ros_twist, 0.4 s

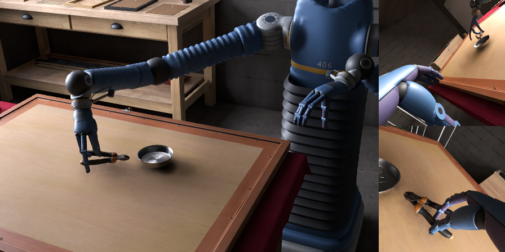R 903 -580 71, -12 13 -98, 90 43 -6, 59, tips 15 32 146, 24 57 142, 5 154 132, -10 54 137. L 640 70 175, 37 -21 -91, -78 46 -42, 116, tips 15 27 139, 23 -111 142, 6 -111 142, -10 -111 137. Camera 2034 339 894, -79 -40 -46, -43 90 -4

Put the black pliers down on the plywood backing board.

right_twist: {linear: {x: 0.002, y: -0.005, z: -0.050}, angular: {x: -0.07, y: -0.04, z: -0.01}}
right_gripper: {position: 0.043}
right_thumb: {thumb_x: 0.000, thumb_y: 0.000, thumb_z: 0.000}
right_index: {index_x: 0.000, index_y: 0.000, index_z: 0.000}
right_middle: {middle_x: 0.000, middle_y: 0.000, middle_z: 0.000}
right_ring: {ring_x: 0.000, ring_y: 0.000, ring_z: 0.000}
left_twist: {linear: {x: 0.000, y: 0.000, z: 0.000}, angular: {x: 0.00, y: 0.00, z: 0.00}}
left_gripper: {position: 0.116}
left_thumb: {thumb_x: 0.000, thumb_y: 0.000, thumb_z: 0.000}
left_index: {index_x: 0.000, index_y: 0.000, index_z: 0.000}
left_middle: {middle_x: 0.000, middle_y: 0.000, middle_z: 0.000}
left_ring: {ring_x: 0.000, ring_y: 0.000, ring_z: 0.000}
